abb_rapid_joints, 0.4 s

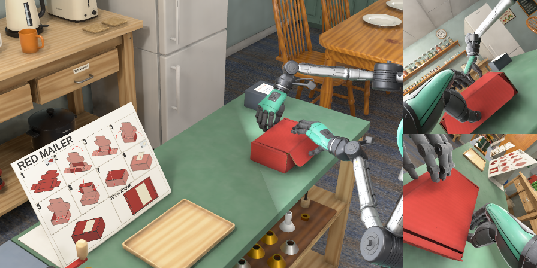R joints 75 23 -62 58 93 -71 -56, 611 -64 868, 0 0 -100, 15 99 0, 10, tips 15 34 124, 20 58 125, 4 60 125, -12 60 122, -28 62 110. L joints 12 30 -47 130 -32 -45 54, 460 -6 900, 65 -26 -72, -67 26 -70, 70, tips 14 -3 125, 21 -88 125, 4 -88 125, -12 -88 122, -28 -90 109. Torso joints 234. Base. Camera -76 1454 1805, 47 -72 -50, -83 -55 1
T_ROB_R: MoveAbsJ [75.0,22.6,-62.4,58.2,92.7,-71.2,-55.7], vmax, fine, tool0;
T_ROB_R: g_MoveTo 9.8;
T_ROB_R: Set_thumb [14.6,34.1,124.5];
T_ROB_R: Set_index [20.1,58.2,125.4];
T_ROB_R: Set_middle [4.4,59.5,125.4];
T_ROB_R: Set_ring [-12.5,60.2,121.6];
T_ROB_R: Set_little [-27.7,62.2,109.6];
T_ROB_L: MoveAbsJ [12.0,30.1,-46.8,129.7,-31.9,-44.9,53.6], vmax, fine, tool0;
T_ROB_L: g_MoveTo 69.6;
T_ROB_L: Set_thumb [13.6,-3.5,124.5];
T_ROB_L: Set_index [21.4,-88.3,125.3];
T_ROB_L: Set_middle [4.0,-87.8,125.4];
T_ROB_L: Set_ring [-12.4,-88.5,121.6];
T_ROB_L: Set_little [-27.9,-90.2,108.9];
Set_torso [234.2];
Set_base [0.0,0.0,0.0];

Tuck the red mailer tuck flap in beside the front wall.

T_ROB_R: MoveAbsJ [75.1,22.3,-62.6,57.9,92.6,-71.5,-56.2], vmax, fine, tool0;
T_ROB_R: g_MoveTo 11.2;
T_ROB_R: Set_thumb [15.6,33.5,124.5];
T_ROB_R: Set_index [22.3,61.2,125.4];
T_ROB_R: Set_ring [-12.5,60.1,121.6];
T_ROB_R: Set_little [-27.8,62.1,109.6];
T_ROB_L: MoveAbsJ [12.5,26.8,-47.0,126.3,-35.1,-43.9,54.6], vmax, fine, tool0;
T_ROB_L: g_MoveTo 57.1;
T_ROB_L: Set_thumb [18.8,-7.5,124.5];
T_ROB_L: Set_middle [4.0,-87.3,125.6];
T_ROB_L: Set_ring [-12.4,-88.0,121.6];
T_ROB_L: Set_little [-27.5,-89.6,108.9];
Set_base [-0.1,0.1,0.0];
